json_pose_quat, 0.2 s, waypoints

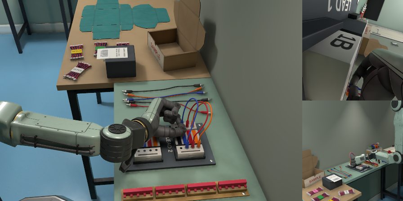R 573 70 46, 92 12 -38, -11 99 5, 0, tips 21 46 128, 25 65 131, 8 54 76, -13 52 68. Base. Camera 416 -525 633, 8 77 -64, 100 -9 1
{"arm": {"position": [0.573, 0.070, 0.046], "rotation": [0.554, -0.031, 0.830, 0.051], "gripper": 0.000, "thumb": [0.021, 0.046, 0.128], "index": [0.025, 0.065, 0.131], "middle": [0.008, 0.054, 0.076], "ring": [-0.013, 0.052, 0.068]}, "base": [0.000, 0.000, 0.000]}

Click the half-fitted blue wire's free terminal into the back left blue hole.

{"arm": {"position": [0.571, 0.071, 0.028], "rotation": [0.546, -0.031, 0.835, 0.052], "thumb": [0.025, 0.064, 0.118], "index": [0.029, 0.045, 0.117], "ring": [-0.013, 0.051, 0.069]}}
